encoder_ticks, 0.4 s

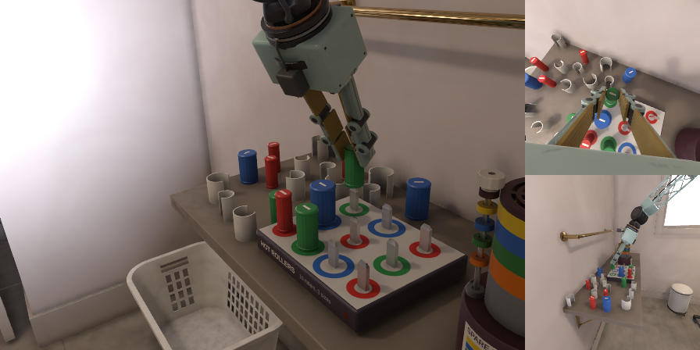R joints 15 55 75 33 27 -56, 1109 -196 158, 49 13 -86, 25 -97 0, 32. Torso joints 153. Camera 635 -748 439, 44 80 -41, 86 -51 -7
2215,2672,2905,2424,2354,1410,32,153

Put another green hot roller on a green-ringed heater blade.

2216,2681,2901,2433,2354,1392,0,153
